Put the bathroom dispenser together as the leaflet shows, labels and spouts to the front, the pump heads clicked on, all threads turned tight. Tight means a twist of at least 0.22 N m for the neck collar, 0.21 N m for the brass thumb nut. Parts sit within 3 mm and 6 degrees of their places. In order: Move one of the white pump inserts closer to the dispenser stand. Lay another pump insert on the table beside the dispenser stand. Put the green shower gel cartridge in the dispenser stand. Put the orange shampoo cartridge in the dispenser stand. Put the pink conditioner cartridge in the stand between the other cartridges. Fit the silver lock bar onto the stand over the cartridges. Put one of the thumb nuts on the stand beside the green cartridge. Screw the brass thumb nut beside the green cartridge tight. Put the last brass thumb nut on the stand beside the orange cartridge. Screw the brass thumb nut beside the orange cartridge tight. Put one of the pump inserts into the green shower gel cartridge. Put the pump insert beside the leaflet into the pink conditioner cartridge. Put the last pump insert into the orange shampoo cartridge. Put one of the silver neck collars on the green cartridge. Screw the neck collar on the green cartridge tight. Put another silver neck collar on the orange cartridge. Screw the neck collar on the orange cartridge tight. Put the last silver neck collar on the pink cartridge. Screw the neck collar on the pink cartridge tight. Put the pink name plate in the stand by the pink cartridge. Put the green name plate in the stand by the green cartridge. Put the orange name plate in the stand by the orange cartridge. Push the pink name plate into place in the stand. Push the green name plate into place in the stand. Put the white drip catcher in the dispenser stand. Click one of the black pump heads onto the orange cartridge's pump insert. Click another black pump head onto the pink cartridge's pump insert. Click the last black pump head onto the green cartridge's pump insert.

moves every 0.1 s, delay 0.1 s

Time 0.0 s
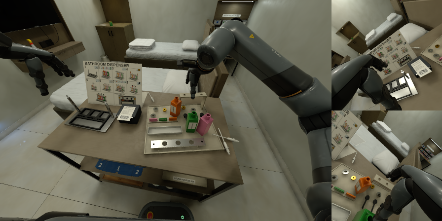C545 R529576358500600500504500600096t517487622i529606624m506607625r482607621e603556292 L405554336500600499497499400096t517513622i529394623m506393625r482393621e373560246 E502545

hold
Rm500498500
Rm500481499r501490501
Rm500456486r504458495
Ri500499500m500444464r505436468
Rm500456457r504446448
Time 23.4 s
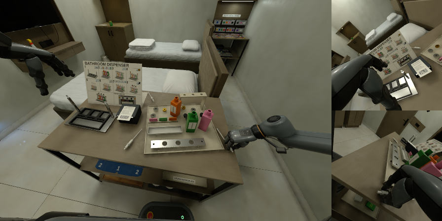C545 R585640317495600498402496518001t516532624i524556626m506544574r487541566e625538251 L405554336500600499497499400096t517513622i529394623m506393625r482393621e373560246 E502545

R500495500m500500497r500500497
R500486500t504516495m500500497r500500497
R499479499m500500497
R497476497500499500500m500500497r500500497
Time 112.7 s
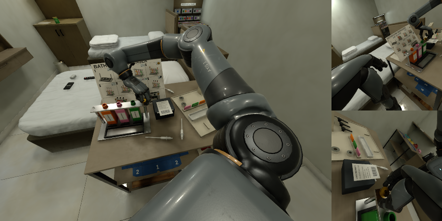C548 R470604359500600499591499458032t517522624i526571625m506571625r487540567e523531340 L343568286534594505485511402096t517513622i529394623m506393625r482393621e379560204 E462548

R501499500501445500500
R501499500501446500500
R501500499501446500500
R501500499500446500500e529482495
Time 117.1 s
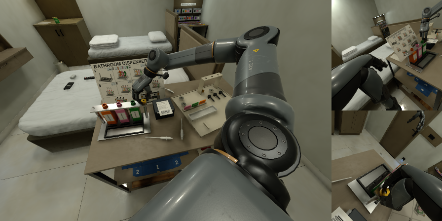C548 R470604359502600499406502466018t517529623i525564625m506562624r486542556e566531335 L343569287534594505485511402096t517513622i529394623m506393625r482393621e379560204 E462548

R502500500500535501500
R501500500500520501500
hold
Rt503516496i499488497m500494498r500501500
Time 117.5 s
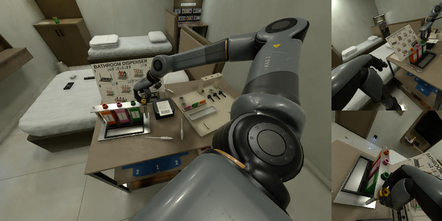C548 R471605359500600498402501518018t517528623i525564625m506562624r486542556e572527330 L343569287534594505485511402096t517513622i529394623m506393625r482393621e379561204 E462548

Rt503517495i499487496m500493497
Rt502514496i499490497m500494498
Rt501505499i500496499m500498499r500499500
R501500499500498500500t500499500i500501500m500501500r500499500
R501500499500497500500t500499500i500501500m500501500
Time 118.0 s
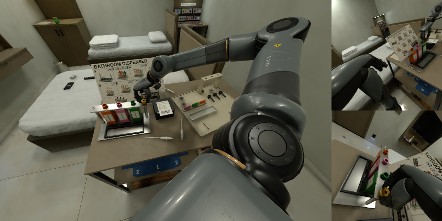C548 R471605359500600499402501518019t517528624i525565626m506563625r486543556e572527330 L343569287534594505485511402096t517513622i529394623m506393625r482393621e379561204 E462548

R501500500500495499500t500498500i500502500m500502500
R501500500500486499500t500498500i500502500m500502500
R500500500500476500500t500494500i501506499m500506499r500499502
R500501501500462500500t500496500m500507500r500499505
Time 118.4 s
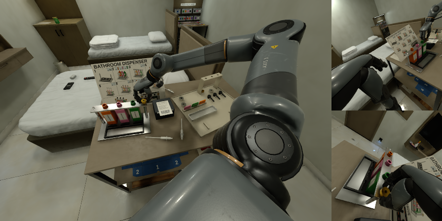C548 R471605359501600499400502502025t517526624i525569626m506566625r486542556e572528331 L342569287534594505485511402096t517513622i529394623m506393625r482393621e379561204 E462548

R500500501500451500500r500498507
R499500501500446501500i500500499m500502500r500498506e464509518
R498500501500445501500r500499505
R498499501500445500500i500498500m500499500
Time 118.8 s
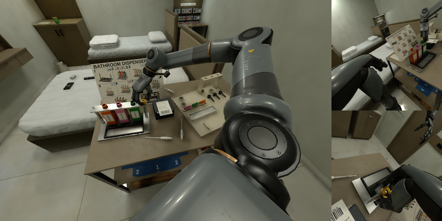C548 R471605359501600499425500434033t517522624i526572624m506572625r487540564e561533337 L342568286534594505485511402096t517513622i529394623m506393625r482393621e379560204 E462548

R499500500500446499500r500501502
R499499500501446500500
R500500500501445500500r500500501
R499500500501445499500e456498499
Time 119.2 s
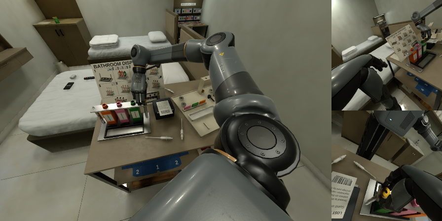C548 R470604360500600499498499400032t517522624i526571625m506571625r487540566e541537343 L342568286534594505485511402096t517513622i529394623m506393625r482393621e379560204 E462548

R499499500501445499500
R499499500501445499500
R500500500502445499500
R500500500502445500500e487481493
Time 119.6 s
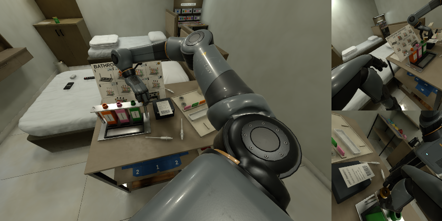C548 R470604360501600499573499432032t517522624i526571625m506571625r487540567e526536342 L343569287534594505485511402096t517513622i529394623m506393625r482393621e379560204 E462548

R500499501501446500500
R500499500501446500500
R501499500501445500500
R501499500501445500500
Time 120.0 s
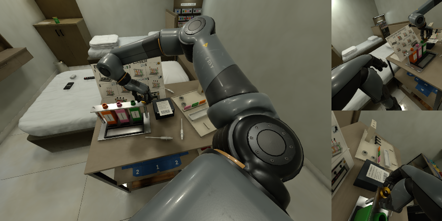C548 R470604360501600500600499508032t517522624i526571625m506571625r487540567e523528339 L343569287534594505485511402096t517513622i529394623m506393625r482393621e379560204 E462548

R501499499501446500500e523479495
R500500499500446500500
R501500499500446500500
R501499499500446500500
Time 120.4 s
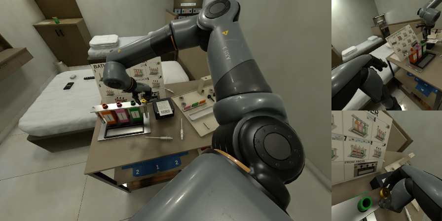C548 R470604359501600500560500580032t517522624i526571625m506571625r487540567e533520338 L343568287534594505485511402096t517513622i529394623m506393625r482393621e379560205 E462548

R501499499500448500500
R502500500500455500500e543499492
R502500500500466500500
R500500500500481500500
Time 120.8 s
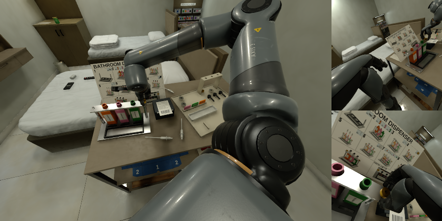C548 R470604359501600500492500600032t517522624i526571625m506571625r487540567e552518335 L342568287534594505485511402096t517513622i529394623m506393625r482393621e379560204 E462548

hold
hold
hold
R501499500499501501500t500503500i500497500m500497500
